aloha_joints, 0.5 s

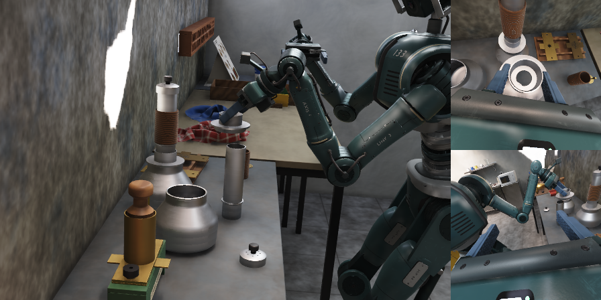R joints 28 38 3 116 -55 85 -38, 361 -157 1191, -9 99 -13, 100 8 -2, 110. L joints 39 0 12 115 15 -112 159, 546 240 1082, 67 -24 -70, -34 -94 0, 58. Torso joints 427. Base. Camera 424 1609 1393, 9 -96 -28, -99 -11 6
[0.677, -0.007, 0.211, 2.002, 0.270, -1.958, 2.777, 0.53, 0.494, 0.665, 0.059, 2.032, -0.951, 1.488, -0.655, 1.00, 0.427, 0.000, 0.000, 0.000]

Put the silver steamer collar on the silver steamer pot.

[0.762, 0.191, 0.376, 1.622, 0.426, -1.775, 2.554, 0.43, 0.493, 0.665, 0.059, 2.032, -0.952, 1.488, -0.656, 1.00, 0.427, 0.000, 0.000, 0.000]
